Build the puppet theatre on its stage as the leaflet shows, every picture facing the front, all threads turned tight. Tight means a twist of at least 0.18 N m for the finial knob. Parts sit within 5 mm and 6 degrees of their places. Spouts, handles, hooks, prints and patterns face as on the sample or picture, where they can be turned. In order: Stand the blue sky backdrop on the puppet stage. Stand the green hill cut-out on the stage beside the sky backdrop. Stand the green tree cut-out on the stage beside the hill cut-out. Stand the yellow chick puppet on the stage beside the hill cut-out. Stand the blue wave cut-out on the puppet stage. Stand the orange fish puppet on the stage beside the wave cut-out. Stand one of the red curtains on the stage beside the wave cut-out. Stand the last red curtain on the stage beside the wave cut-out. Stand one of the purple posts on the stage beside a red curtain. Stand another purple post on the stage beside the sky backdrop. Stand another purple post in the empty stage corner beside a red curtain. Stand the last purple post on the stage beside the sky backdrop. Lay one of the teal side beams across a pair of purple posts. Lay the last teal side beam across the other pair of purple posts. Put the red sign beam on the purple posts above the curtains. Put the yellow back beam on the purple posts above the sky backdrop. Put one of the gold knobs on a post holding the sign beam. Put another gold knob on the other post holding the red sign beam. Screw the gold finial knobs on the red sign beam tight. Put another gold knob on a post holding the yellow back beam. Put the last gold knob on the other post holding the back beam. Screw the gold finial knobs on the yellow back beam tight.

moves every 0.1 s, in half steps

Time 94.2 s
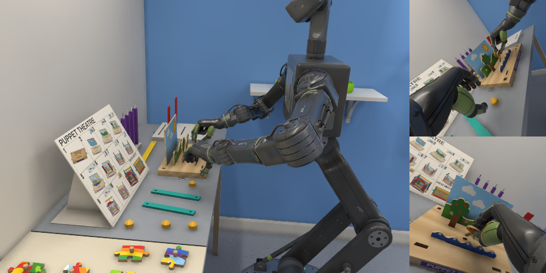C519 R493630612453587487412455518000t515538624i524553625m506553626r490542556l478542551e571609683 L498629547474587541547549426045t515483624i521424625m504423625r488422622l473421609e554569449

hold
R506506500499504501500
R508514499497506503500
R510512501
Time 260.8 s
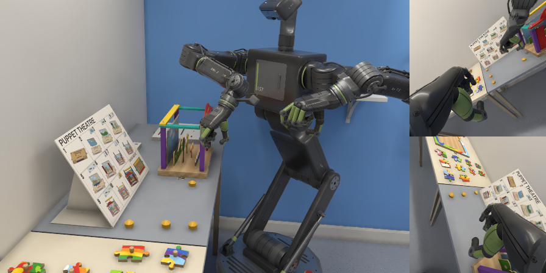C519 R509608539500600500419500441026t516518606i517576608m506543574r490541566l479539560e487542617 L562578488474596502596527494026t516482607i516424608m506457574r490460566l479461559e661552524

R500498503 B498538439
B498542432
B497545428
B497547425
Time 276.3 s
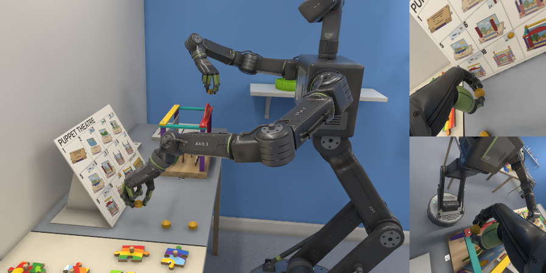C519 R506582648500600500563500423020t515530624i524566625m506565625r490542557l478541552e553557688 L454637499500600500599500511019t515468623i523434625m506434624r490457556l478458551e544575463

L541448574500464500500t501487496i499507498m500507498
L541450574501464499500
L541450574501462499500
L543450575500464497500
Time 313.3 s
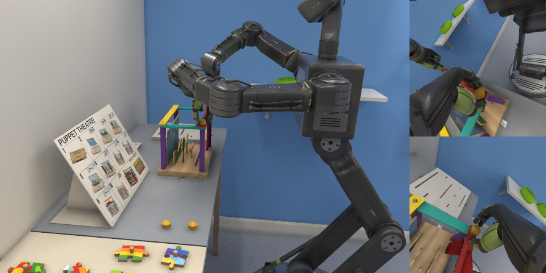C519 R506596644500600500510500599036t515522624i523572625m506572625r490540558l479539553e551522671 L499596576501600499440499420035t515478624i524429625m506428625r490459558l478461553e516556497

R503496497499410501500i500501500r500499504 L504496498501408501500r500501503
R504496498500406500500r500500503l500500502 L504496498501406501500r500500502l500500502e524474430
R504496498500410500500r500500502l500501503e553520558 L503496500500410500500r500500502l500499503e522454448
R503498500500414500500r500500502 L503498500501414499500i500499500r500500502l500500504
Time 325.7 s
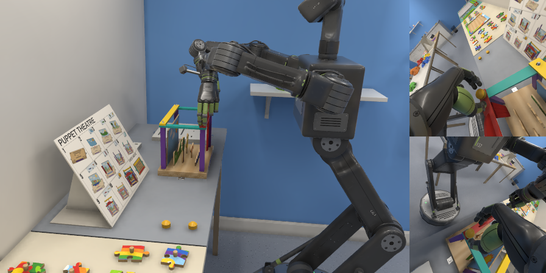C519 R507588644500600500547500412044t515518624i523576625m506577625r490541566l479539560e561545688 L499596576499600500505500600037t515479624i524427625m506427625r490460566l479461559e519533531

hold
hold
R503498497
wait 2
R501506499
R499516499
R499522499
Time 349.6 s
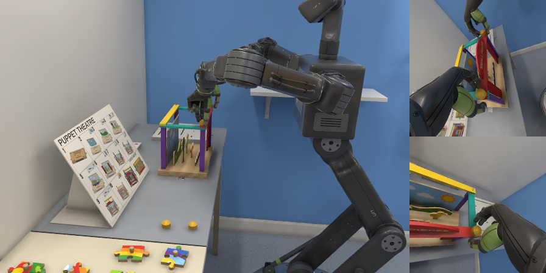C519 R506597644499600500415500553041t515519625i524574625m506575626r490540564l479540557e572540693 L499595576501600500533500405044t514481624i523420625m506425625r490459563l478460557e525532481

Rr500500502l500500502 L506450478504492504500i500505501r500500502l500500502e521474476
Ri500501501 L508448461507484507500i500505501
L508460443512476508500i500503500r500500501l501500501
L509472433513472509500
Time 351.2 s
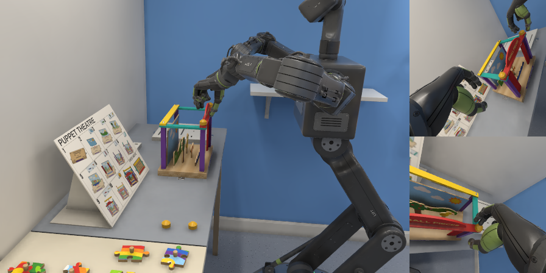C519 R511588632500600500412500548042t515518624i524575626m506575626r490540566l478540559e567533689 L502578549482597519567526430040t515481625i523425626m506425625r490459566l479461559e551533450

R550498398500488500500e437464444
R550500398500488500500e435460432
R552498399500486500500
R552498399500486500500
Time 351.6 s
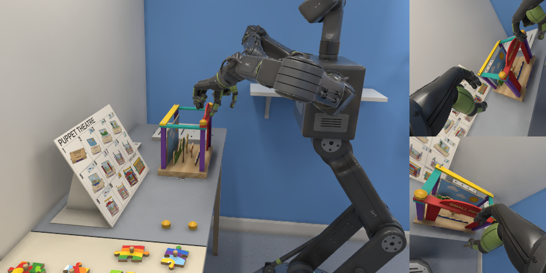C519 R522588609499600500408499540042t515518624i524575626m506575626r490540566l478540559e553525674 L501578549482597519567526430040t515481625i523425626m506425625r490459566l479461559e551533450

R549498399500488500500
R543502400500488497500
R533510396499486499500e450482387
R509522399499486499500
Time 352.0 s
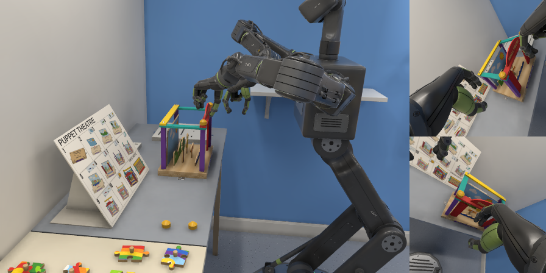C519 R531589586499600500405499530042t515518624i524575626m506575626r490540566l478540559e539520650 L501578548482597519567526430040t515481625i523425626m506425625r490459566l479461559e551533450

R476536412499486499500
R447550427499486499500
R428556442499488501500
R422558450499488501500
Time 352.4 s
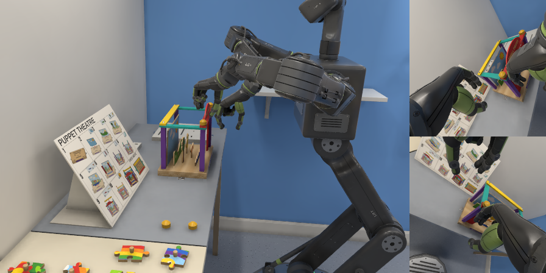C519 R521599568500600501402500521042t515518624i524575626m506575626r490540566l478540559e532527635 L501578548482597519567526430040t515481625i523425626m506425625r490459566l479461559e551533451

R420558451499488501500e481542467
R426552456499490501500e485538466
R437544463499492501500e487538472
R450534472499492501500e490534478
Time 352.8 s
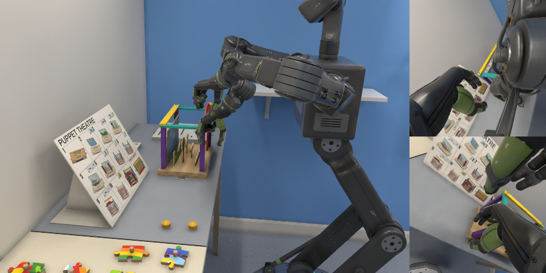C519 R505611558501600500401501513042t515518624i524575626m506575626r490540566l478540559e528536627 L501578548482597519567526430040t515481625i523425626m506425625r490459566l479461559e551533451

R465524482e495520485
R478514491499498501500
hold
hold
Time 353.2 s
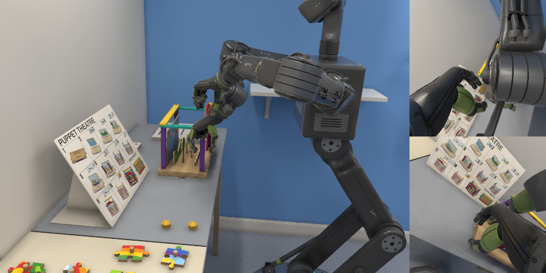C519 R500615554500600500401500511042t515518624i524575626m506575626r490540566l478540559e527539624 L501578548482597519567526430040t515481625i523425626m506425625r490459566l479461559e551533451

hold
R500498503
hold
L502498504
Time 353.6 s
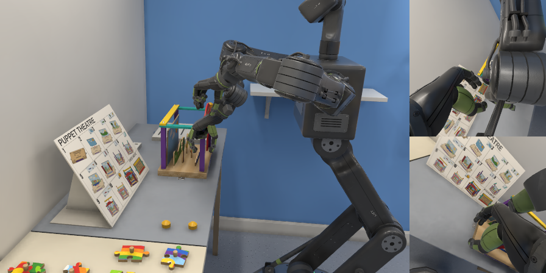C519 R500615555500600500401500511042t515518624i524575626m506575626r490540566l478540559e527539624 L501578548482597519567526430040t515481625i523425626m506425625r490459566l479461559e551533451

L503498505
hold
hold
hold
B500502500
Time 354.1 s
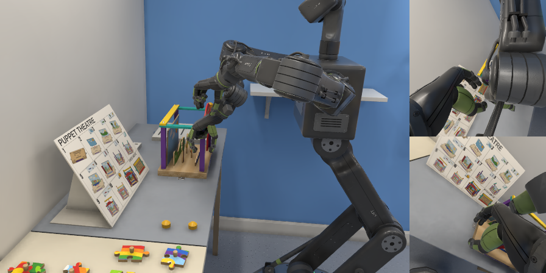C519 R500615555500600500401500511042t515518624i524575626m506575626r490540566l478540559e527539625 L502578549482597519567526430040t515481625i523425626m506425625r490459566l479461559e551533451

B500508500
R503498500 B500517500
B500527500
B500535500
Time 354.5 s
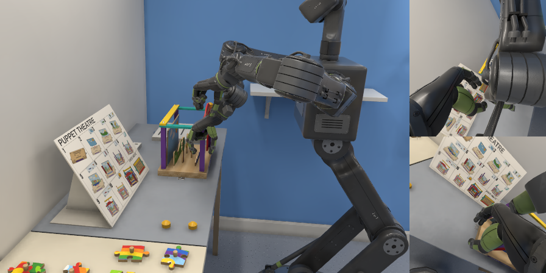C519 R499615549500600499401500511042t515518624i524575626m506575626r490540566l478540559e527539618 L501578543482597518567525430040t515481625i523425626m506425625r490459566l479461559e550533444

B499543500
B499548500
B500551499
B500554499
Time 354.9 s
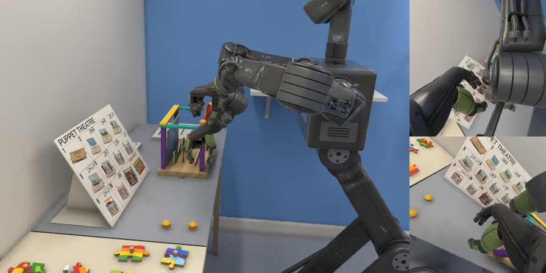C519 R497615527500600500401500511042t515518624i524575626m506575626r490540566l478540559e525539597 L499578521482597519567526430040t515481625i523425626m506425625r490459566l479461559e548533423

B499555500
B499553500
B500550500
B500546499
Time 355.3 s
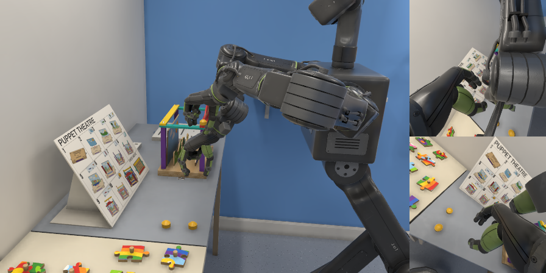C519 R495615503500600500401500511042t515518624i524575626m506575626r490540566l478540559e523539574 L497578497482597519567526430040t515481625i523425626m506425625r490459566l479461559e546533400

B500541499
B500532500
B500524500
B499515500
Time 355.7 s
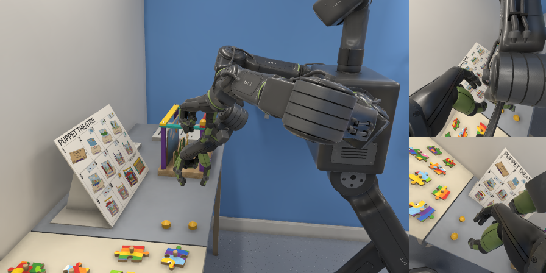C519 R493615488500600500401500511042t515518624i524575626m506575626r490540566l478540559e521539559 L495578483482597519567526430040t515481625i523425626m506425625r490459566l479461559e544533385

hold
hold
hold
hold
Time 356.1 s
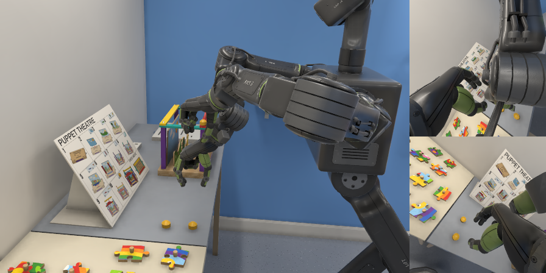C519 R493615488500600500401500511042t515518624i524575626m506575626r490540566l478540559e521539558 L495577483482597518567526430040t515481625i523425626m506425625r490459566l479461559e544533384

hold
hold
hold
hold
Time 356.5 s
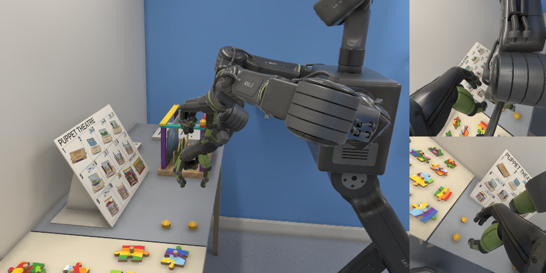C519 R493615487500600500401500511042t515518624i524575626m506575626r490540566l478540559e521539557 L495578481482597519567526430040t515481625i523425626m506425625r490459566l479461559e544533384

hold
hold
R503516500m500501500e496524499
R503536497e492550501
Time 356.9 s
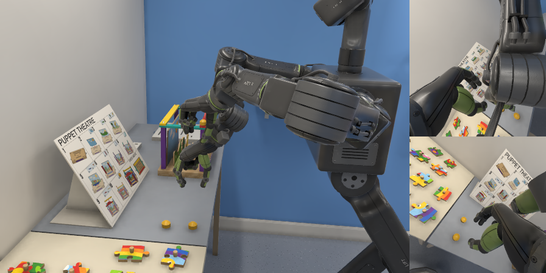C519 R493617488500600500401500511042t515518624i524575626m506575626r490540566l478540559e521541557 L495578482482597519567526430040t515481625i523425626m506425625r490459566l479461559e544533384

R504558496500498500500e491574498
R504574496e493584499
R504580498499498501500t500499500e500594500
R503574500e504588504
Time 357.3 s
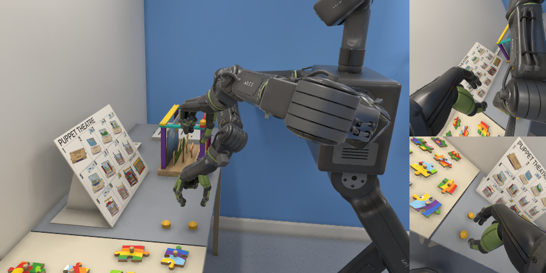C519 R494632486500600500401500510042t515518624i524575626m506576626r490540566l478540559e520559558 L495577482482597519567526430040t515481625i523425626m506425625r490459566l479461559e544533384

R504558501e507572504
R504538501e507548501
R501514501
hold
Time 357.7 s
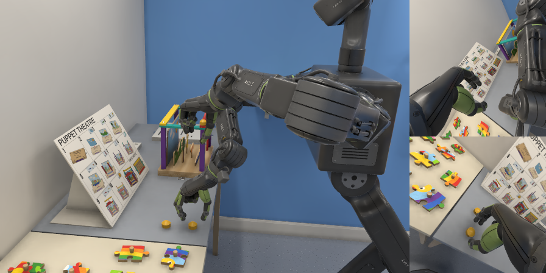C519 R494642486500600500400500510043t515518624i524575626m506576626r490540566l478540559e521570558 L495577482482597519567526430040t515481625i523425626m506425625r490459566l479461559e544533384

hold
R501498501
hold
R501506501
R501516501
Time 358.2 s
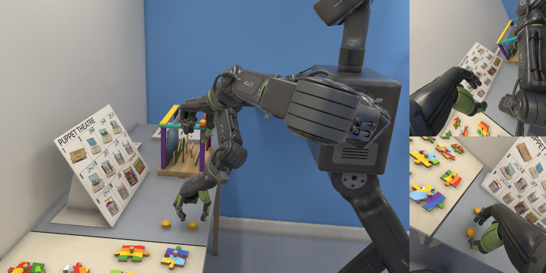C519 R494642486500600500400500510043t515518624i524575626m506576626r490540566l478540559e521570558 L495578482482597519567526430040t515481625i523425626m506425625r490459566l479461559e544533384

R500520503
R500520503
R500520503
R501516501e504520498
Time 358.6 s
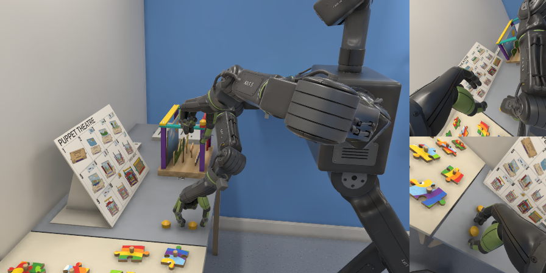C519 R493647486500600500400500510043t515518624i524575626m506576626r490540566l478540559e522573557 L495578482482597519567526430040t515481625i523425626m506425625r490459566l479461559e544533384

R501508501e504518501
hold
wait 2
Ri500501499
hold
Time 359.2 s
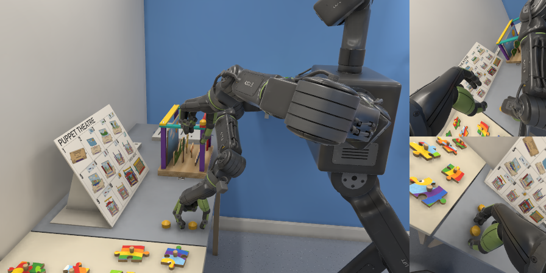C519 R493649486499600500400500510043t515518624i524575625m506576626r490540566l478540559e522576558 L495578482482597519567526430040t515481625i523425626m506425625r490459566l479461559e544533384

R502498504
R500498506m500501499
R502498504
hold
hold
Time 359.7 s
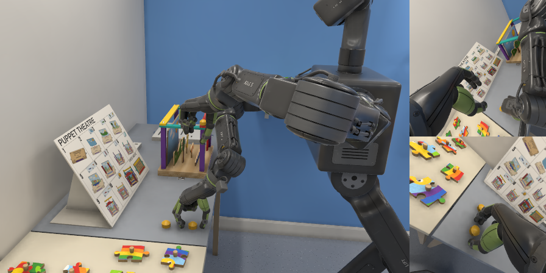C519 R493649487500600500400500510044t515518624i524576625m506576625r490540566l478540559e522576558 L495578482482597519567526430040t515481625i523425626m506425625r490459566l479461559e544533384

Rt500505500i500496501m500496501
Rt500512500i500489501m500489501
Ri500489500m500489500
Rt500509498i499495498m500496498r500500499
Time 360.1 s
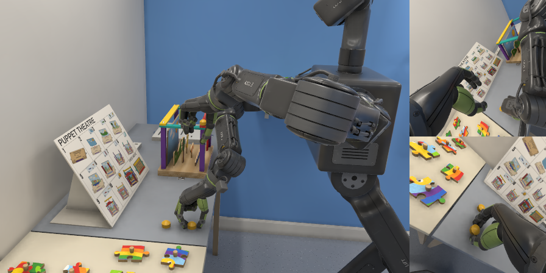C519 R493649487500600500400500510023t515528624i524566626m506566625r490540566l478540559e522576558 L495578482482597519567526430040t515481625i523425626m506425625r490459566l479461559e544533384

Rt502523492i498488496m500489495r500500497l501500498
Rt501518495i499491498m500492498
Rt501514496i499490498m500492498r500500497l501500497
Rt502520494i498488497m499490497r500500497
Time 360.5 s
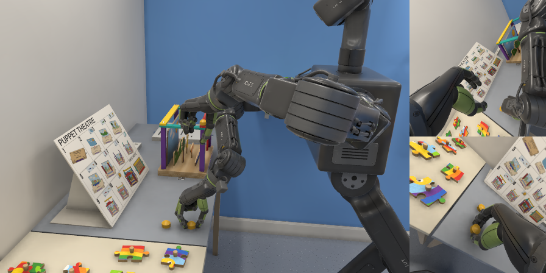C519 R493649487500600500400500510019t515531623i524565625m506565625r490540563l479540556e522576558 L495578482482597519567526430040t515481625i523425626m506425625r490459566l479461559e544533384

Rt502517495i498490497m499492497r500500497l500500498
Rt502514496i499492498m500493498r500500497l500500498
Rt501511497i499493498m500495498r500500497l500501498
Rt501508498i499494499m500496499l500501498 L501500501t500502500i500499500m500499501
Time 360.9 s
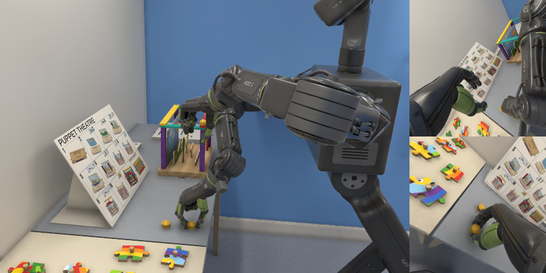C519 R493649487500600500400500510019t515531624i524565625m506565625r490540559l479540554e522576558 L495578482482597519567526430040t515481625i523425626m506425625r490459566l479461559e544533384

R501488501t501507498i499495499m500497499r500501497l500501498 L497512503499494499500
R502476504500498500500t501506498i499496499l500501498 L490528505498488496500
R501466520500488500500t501505499m500498499 L484548510497482495500
R502460537500476500500t501505499i500497499r499501499 L475564510497476492500
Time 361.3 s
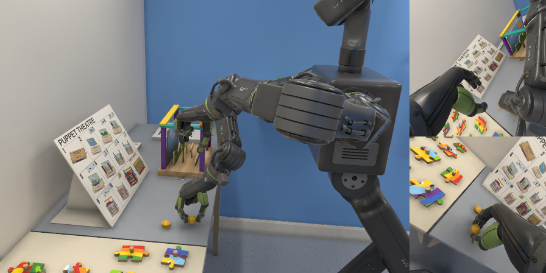C519 R493643489499600500400499503020t515530624i523565625m506565625r490541557l478541552e522573561 L492586482484598515575522437043t515482625i523425626m506424626r490459566l479461559e540534386

R502452561500462500500r499502500e503446588 L470576513495470490500
R505444579500448500500t501508498i500496499m500497499e516434615 L467584513494468489500
R506436590500440500500t501509498i499495499m500496499r500501499e534430631 L467586513494468489500
R506432596500436500500t501510498i499494499e551420630 L468586512495466490500
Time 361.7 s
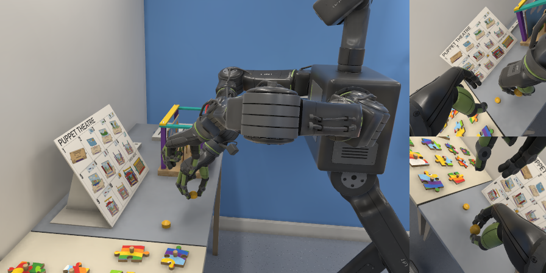C519 R494631507499600500407499464020t515530624i524565625m506564625r490543556l478541551e525560585 L484605485490599508589512457043t515482625i523425626m506424626r490459566l479461559e528539396

R506430599501434499500t501511497m500495498 L469588510495466490500
R506430593500434497500t501510497e571406598 L468584509495468490500
R505440579499444499500t500508498i499495499m500496499e564414564 L472572507497472492500
R501450562499458499500t500506499i499496499m500497499 L478556507497478495500
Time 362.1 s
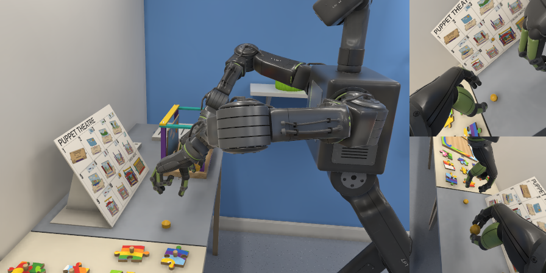C519 R494618526500600500432500427019t515530624i524565626m506564625r490543556l478541551e540540607 L478623486496600503597504478043t515482625i523425626m506424626r490459566l479461559e518548407

R499458555500464500500 L482550505497482495500
R499458555500462500500t501504499i499497499m500498499r500500501e543514546 L486548504497484495500e481520537
R502456561500458500500t501503499i500498499m500499499r500500502l500500501e543552551 L490548502498490496500
R506454566500454500500r500499503l501499502e540560546 L495548503499494499500
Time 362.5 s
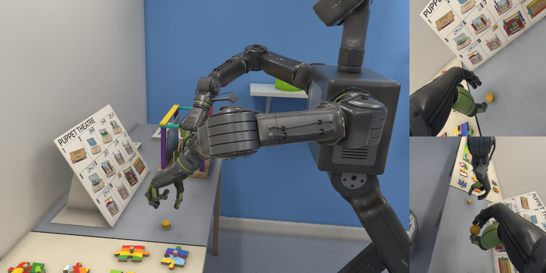C519 R494608540499600500456499410021t515529624i524565625m506564624r490542557l478541552e550541617 L475635487500600501599500488043t515482625i523425626m506424626r490459566l479461559e515553414

R506448575501448499500l501499502 L499544501
R504438586501440499500t501508498i499496499m500497499 L500536500500498500500
R504432592500434500500t501512497i499494499m500495499r500501499l500500499 L503524497
R504430592501432501500t501512497r500501498l500501498 L503508497
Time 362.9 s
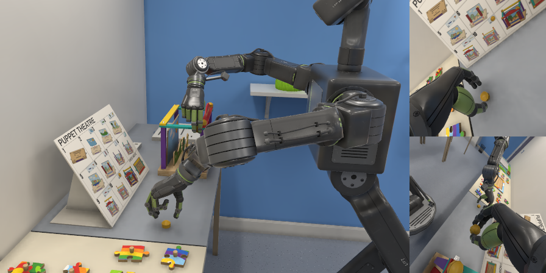C519 R495595559500600499500499400019t515530624i524565625m506564624r490542558l479541553e556547622 L474642487500600500599500489043t515482625i523425626m506424626r490459566l479461559e514559417

R504436586501438501500t501512497i499493498m500495498e487484488
R505446573501448499500t501510497i499494498r500501498 L501498499
R502454558501458499500t501508498i499495498m500496498
R501468538503470500500t500507498i499496499m500497499
